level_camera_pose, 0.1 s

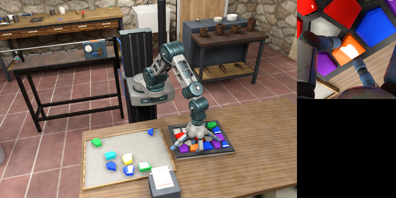R 202 888 878, 0 100 0, 22 0 -98, 38, tips 0 -27 157, 124 0 138, 0 30 157, -126 0 136. Base. Camera 1729, -3 55 83, 100 5 0
R550722469500600500522500402038t500500500i500500500m500500500r500500500 B500500500

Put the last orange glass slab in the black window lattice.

R550722469500600500522500402042t500496500i500500501m500502500r501500501
